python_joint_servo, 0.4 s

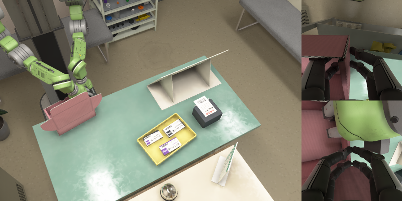R joints -25 -9 76 38 60 -117 -30, 482 84 956, -1 37 -93, -13 92 37, 0, tips 19 -5 146, 18 7 147, -18 8 146, -18 -8 145. L joints -20 -40 69 74 34 -113 -26, 418 90 876, 18 -1 -98, -12 99 -4, 4, tips 18 0 143, 18 -20 144, -18 -19 144, -18 1 143. Torso joints 762. Base. Camera 1343 -23 2266, -46 26 -85, 46 89 3
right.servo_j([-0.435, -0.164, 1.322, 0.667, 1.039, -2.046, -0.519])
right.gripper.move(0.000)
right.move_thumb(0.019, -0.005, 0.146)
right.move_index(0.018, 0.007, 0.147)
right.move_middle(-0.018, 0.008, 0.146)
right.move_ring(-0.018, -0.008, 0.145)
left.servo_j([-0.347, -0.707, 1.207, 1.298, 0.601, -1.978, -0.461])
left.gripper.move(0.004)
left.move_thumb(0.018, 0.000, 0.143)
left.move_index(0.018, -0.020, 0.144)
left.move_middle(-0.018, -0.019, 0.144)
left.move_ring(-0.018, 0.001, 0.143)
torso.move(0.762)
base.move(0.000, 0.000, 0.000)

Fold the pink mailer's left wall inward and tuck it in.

right.servo_j([-0.435, -0.162, 1.321, 0.666, 1.040, -2.046, -0.519])
right.move_thumb(0.019, -0.003, 0.145)
right.move_index(0.018, 0.004, 0.145)
right.move_middle(-0.018, 0.007, 0.145)
right.move_ring(-0.018, -0.007, 0.145)
left.servo_j([-0.347, -0.702, 1.203, 1.292, 0.599, -1.975, -0.463])
left.gripper.move(0.005)
left.move_thumb(0.018, 0.001, 0.143)
left.move_index(0.018, -0.019, 0.143)
left.move_middle(-0.018, -0.014, 0.143)
left.move_ring(-0.018, -0.003, 0.142)
